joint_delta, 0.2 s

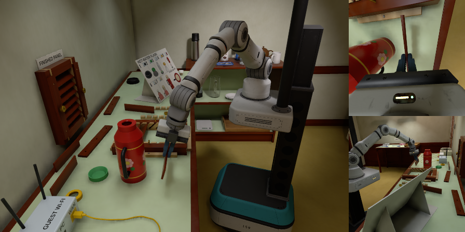R joints -74 53 68 -16 51 -25, 301 675 894, 25 9 -96, -91 -31 -27, 6. Torso joints 485. Base. Camera -11 1323 1401, 35 -82 -44, -92 -38 -3

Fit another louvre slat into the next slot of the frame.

R510430631403417572494
